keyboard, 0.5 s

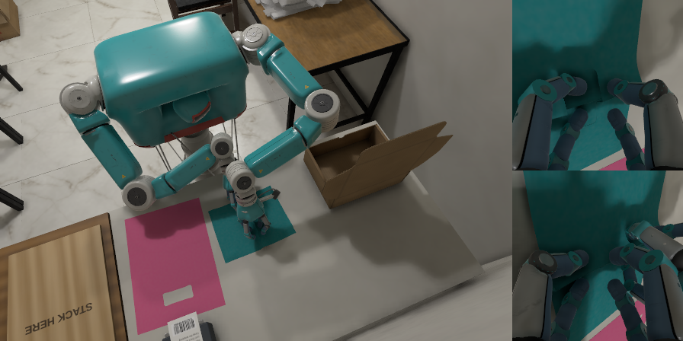R -66 922 379, 28 74 -61, -43 -47 -77, 31, tips 0 -21 123, 24 0 124, 0 23 124, -21 0 123. L -30 925 299, 18 89 -42, 90 -32 -31, 32, tips 0 22 124, 23 0 123, 0 -23 123, -23 0 124. Base. Camera 944, -3 88 48, 100 3 0

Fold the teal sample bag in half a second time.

R> a2 f4 w4 x31 thumb 0 15 -6 index -19 0 -9 middle 0 -20 -9 ring 19 0 -9 L> a3 f3 w5 x32 thumb 0 -14 -5 index -17 0 -7 middle 0 17 -7 ring 17 0 -7
